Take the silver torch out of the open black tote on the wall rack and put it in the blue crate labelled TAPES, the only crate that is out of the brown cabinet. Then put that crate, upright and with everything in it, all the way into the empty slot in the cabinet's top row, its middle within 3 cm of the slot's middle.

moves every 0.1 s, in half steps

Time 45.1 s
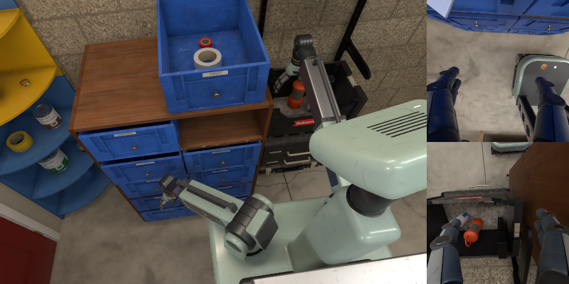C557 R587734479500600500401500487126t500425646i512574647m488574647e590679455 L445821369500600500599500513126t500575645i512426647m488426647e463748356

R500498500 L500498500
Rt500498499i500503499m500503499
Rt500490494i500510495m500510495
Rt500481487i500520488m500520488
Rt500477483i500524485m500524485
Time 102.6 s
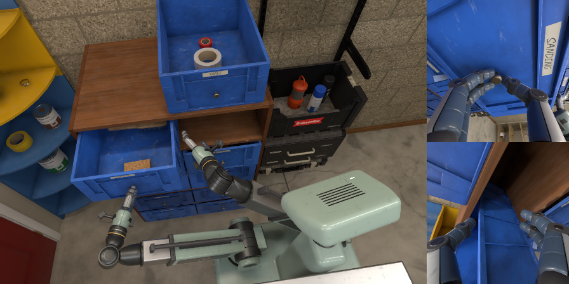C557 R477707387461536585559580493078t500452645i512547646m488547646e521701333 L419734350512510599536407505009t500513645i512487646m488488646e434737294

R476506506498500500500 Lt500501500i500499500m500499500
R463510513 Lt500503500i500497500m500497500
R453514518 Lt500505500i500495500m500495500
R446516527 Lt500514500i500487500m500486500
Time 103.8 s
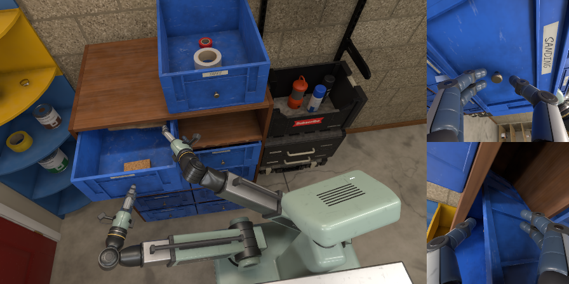C557 R457712398462536585559580493075t500454645i512546646m488546646e502703342 L418734348511510599538408505038t500528646i512473646m488473646e435737293

Rt500506500i500495500m500494500 L500512452502488520500
Rt500505500i500495500m500495500 L494546454501488510500
Rt500505500i500495500m500495500 L487582463502488496500
Rt500505500i500495500m500495500 L482616481502490480500
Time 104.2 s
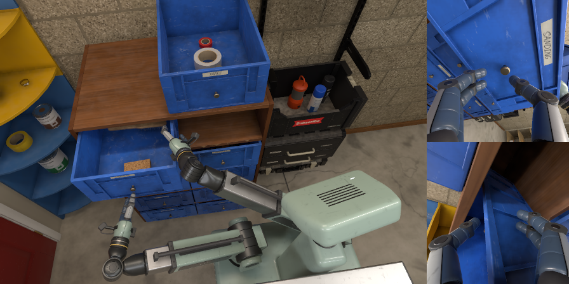C557 R456712399461536585559580493061t500461645i512540646m488539646e501703343 L417740341504510599543410507038t500528646i512473646m488473646e438742287

Rt500505500i500495500m500495500 L480632496503490470500
Rt500504500i500495500m500495500 L479640508503492464500
Rt500504500i500495500m500495500 L479642518501492460500
Rt500504500i500495500m500495500 L480644528500492458500
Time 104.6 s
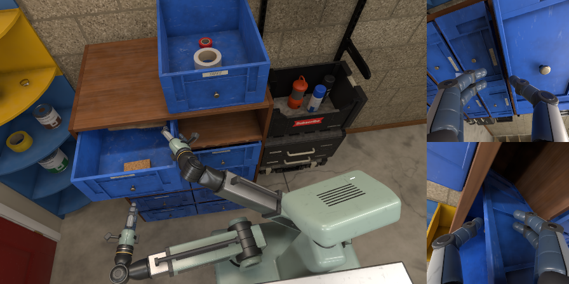C557 R456712399461536585559580493051t500466645i512534647m488533646e501703343 L413761341501506600526404506038t500528646i512473646m488473646e437760287

Rt500504500i500495500m500496500 L481642536500490458500
Rt500504500i500495500m500496500 L483640542500490458500
Rt500504500i500495500m500496500 L484636544500490458500
Rt500504500i500495500m500501500 L486626543501490460500
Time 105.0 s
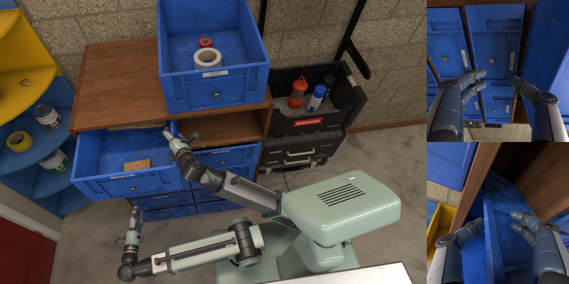C557 R456712399461536585559580493041t500471645i512528647m488530646e501703343 L410784347498505600503400505038t500528646i512473646m488473646e436779291

Rt500504500i500495500 L487614539501490464500
Rt500504500i500495500 L491596535499492470500
Rt500504500i500495500 L494576529500494476500
Rt500504500i500495500 L498550518499496484500
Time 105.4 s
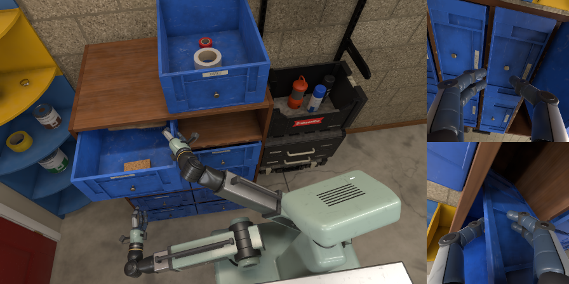C557 R456712399461536585559580493034t500476645i512522647m488531646e501703343 L408800352494504600485401503038t500528646i512473646m488473646e436792296

Rt500504500i500495500
Rt500504500i500495500
Rt500504500i500495500
Rt500504500i500495500
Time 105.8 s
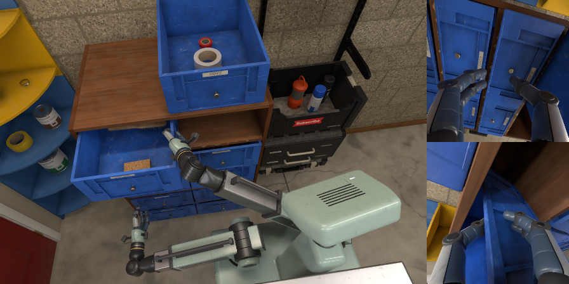C557 R456712399461536585559580493027t500480645i512517647m488531646e501703343 L408804353493505600481402503038t500528646i512473646m488473646e436794297

Rt500499500i500495500
Ri500495500
Ri500495500
Ri500495500
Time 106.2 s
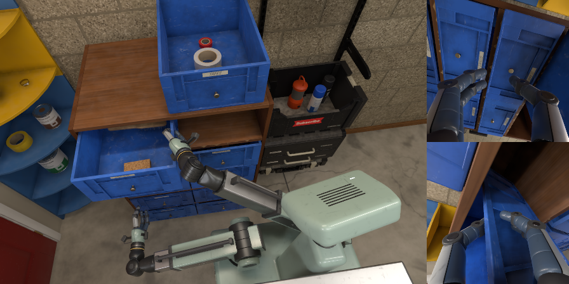C557 R456712399461536585559580493024t500480645i512511647m488531646e501703343 L408804353493505600481402504038t500528646i512473646m488473646e436794297

Ri500495500
Ri500495500
Rt500505498i500496498m500496499 L500496500
Rt500516494i500490494m500487497
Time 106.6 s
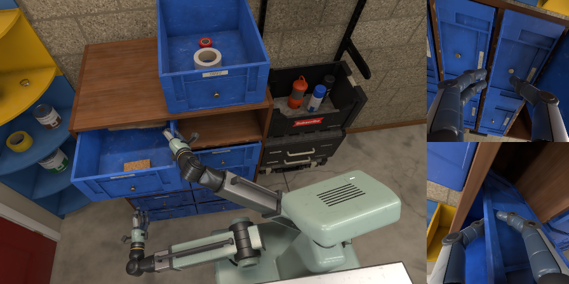C557 R456712399461536585559580493021t500480645i512505646m488531646e501703343 L408804353493505600481402504038t500528646i512473646m488473646e436794297

Rt500524489i500484491m500480495
hold
R502498502500500500500t500522489i500488493m500478494
hold
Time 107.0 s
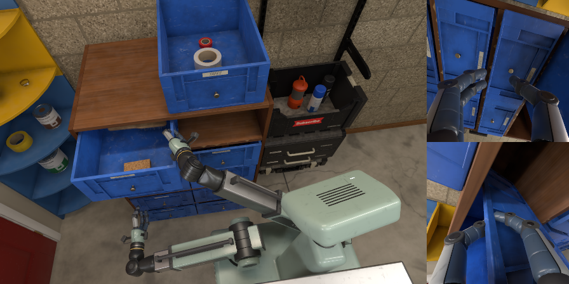C557 R456712399462537585560579493013t500485643i512500643m488529646e500703343 L407804353493505600481402504038t500528646i512473646m488473646e436794296

Ri500487493
Rm500477494
R504494502503500508500
R506492501505500512500
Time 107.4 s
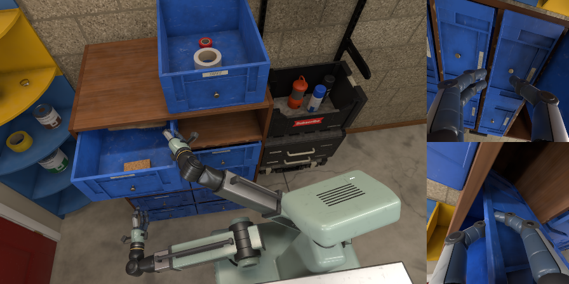C557 R456712399461537585561579493012t500486643i512501644m488529646e500703343 L407804353493505600481402504038t500528646i512473646m488473646e436794297

R506488501507500513500
R506484499509502515500 L502498502
R508480499511502517500
R508478499512500519500
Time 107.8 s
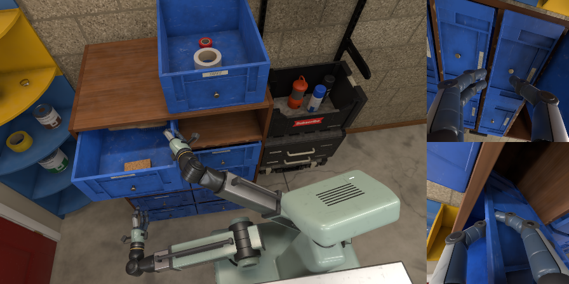C557 R456711399461533586558581495014t500486644i512502644m488531646e502704343 L407804353493505600481402504038t500528646i512473646m488473646e436794297

R508478499512500519500i500485492m500477494
R506480499
hold
R504484500508502519500
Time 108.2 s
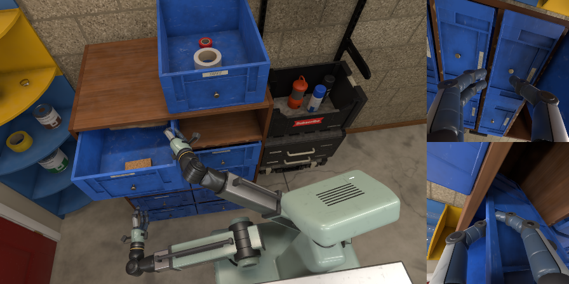C557 R457710399460530586557582497015t500486644i512502645m488533645e503704342 L407804353493505600481402504038t500528646i512473646m488473646e436794297

R504488500508502521500
R504490500508500523500
R504492500508500523500
hold
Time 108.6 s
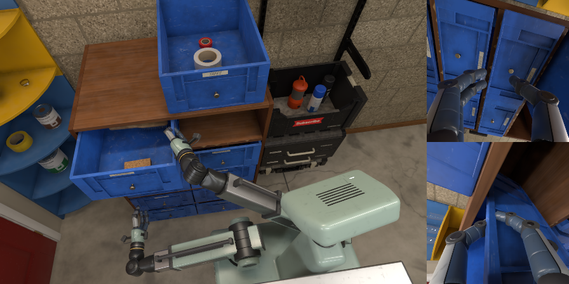C557 R457709399459528587554584498016t500486644i512503645m488534645e503705342 L407804353493505600481402504038t500528646i512473646m488473646e436794297

R504492500506500522500t500521489i500483490
hold
R504492502506500520500
hold
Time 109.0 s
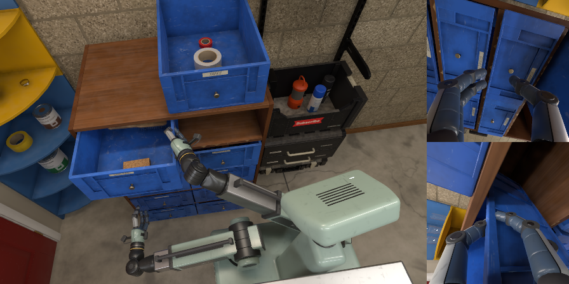C557 R457709399458527587552585499016t500485645i512503645m488534645e503705342 L407804353493505600481402504038t500528646i512473646m488473646e436794297

hold
hold
R515494493508500517500
R527494486509498515500
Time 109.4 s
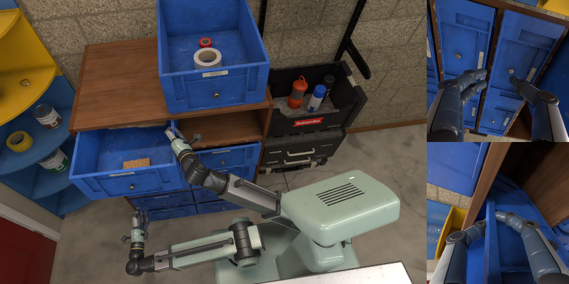C557 R457709398458526587552586499016t500485645i512503645m488534645e504706342 L407804353493505600481402504038t500528646i512473646m488473646e436794297

R540494476511496515500
R550492470511496515500
R557492463509494515500
R567492458507494515500
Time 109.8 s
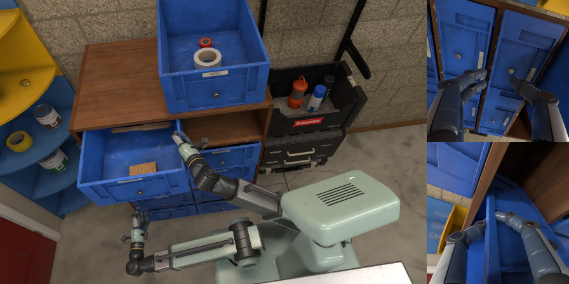C557 R464709393456524586552585504016t500485645i512503645m488534645e511708338 L407804353493505600481402504038t500528646i512473646m488473646e436794297

R576492451506492518500
R584492445506490518500
R591494438505490516500i500482489m500474496
R596492430505488516500
